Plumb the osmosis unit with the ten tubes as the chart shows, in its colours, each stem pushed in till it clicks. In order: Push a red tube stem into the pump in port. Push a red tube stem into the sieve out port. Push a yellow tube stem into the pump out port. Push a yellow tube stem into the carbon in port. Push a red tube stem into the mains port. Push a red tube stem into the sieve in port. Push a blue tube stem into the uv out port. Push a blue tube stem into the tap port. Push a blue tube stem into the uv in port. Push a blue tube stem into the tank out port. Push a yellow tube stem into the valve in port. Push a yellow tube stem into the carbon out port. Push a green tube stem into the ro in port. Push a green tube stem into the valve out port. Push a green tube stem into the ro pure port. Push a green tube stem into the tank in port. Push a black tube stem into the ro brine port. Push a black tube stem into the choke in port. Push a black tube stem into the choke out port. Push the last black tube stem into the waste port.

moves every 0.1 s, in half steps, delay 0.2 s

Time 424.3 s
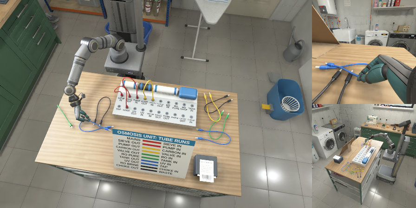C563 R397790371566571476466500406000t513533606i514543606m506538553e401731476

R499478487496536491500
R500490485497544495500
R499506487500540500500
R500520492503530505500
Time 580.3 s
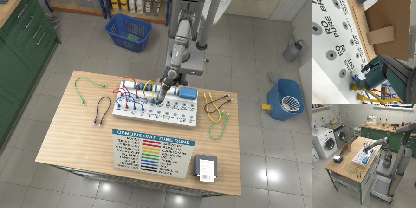C563 R506778400454589509480500402014t513521605i513558606m506537562e547684478

R493514502
hold
R498502499t499501500
hold
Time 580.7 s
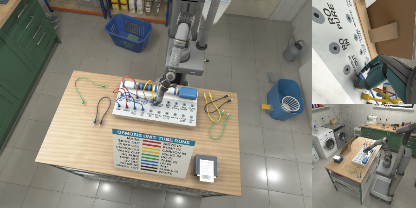C563 R504782400454588509480500402015t514520605i513558606m506537562e546685476

Rt498501500
Rt499504500i500496500
Rt499506500i500494500
Ri500494500
Rt499507500i501494500
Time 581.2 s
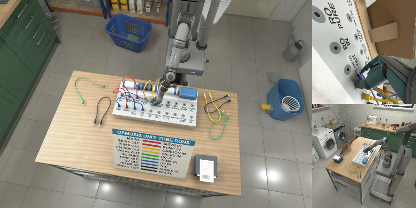C563 R504782400454588509480500402013t514521605i513555606m506537562e546685476

Rt499508499i501494500
Rt499509499i501494500
Rt499510499i501494500
Rt499510498i501494499
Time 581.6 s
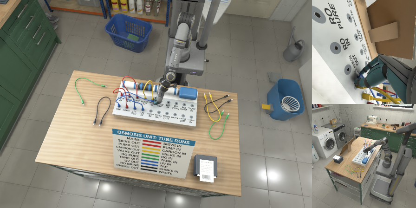C563 R504782400454589510480500402007t514523606i514548606m506537562e546685476

Rt499511497i501493497
Rt500519493i502485493m500500498
Rt501528489i503479489m500500497
Rt501529488i504479489
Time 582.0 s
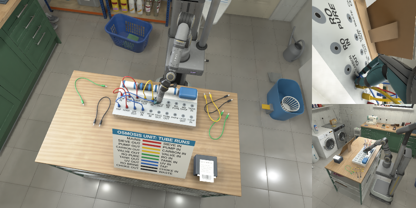C563 R504782400454589510480500402005t514524606i514546605m506537562e546685476

Rt501523492i504480491m500500497
Rt500515495i502486494
Rt500512496i502488495m500500497
hold
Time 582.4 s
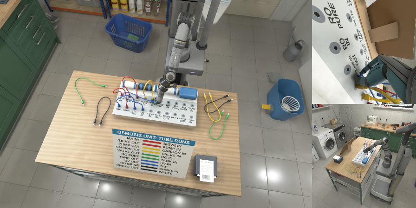C563 R504782400454588509480500402003t514527605i514547606m506537558e546685476

Rm500500497
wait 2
R507496496m500501498
R517492490
R532490482499502502500
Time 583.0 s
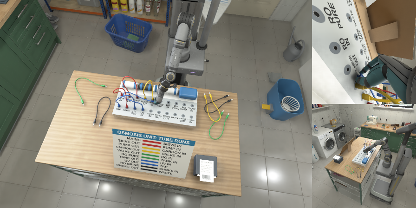C563 R504782400454588509480500402003t514526605i515547606m506537554e546685476

R541490474499506502500
R550492464498516499500
R556494458499526496500
R561496455497532495500
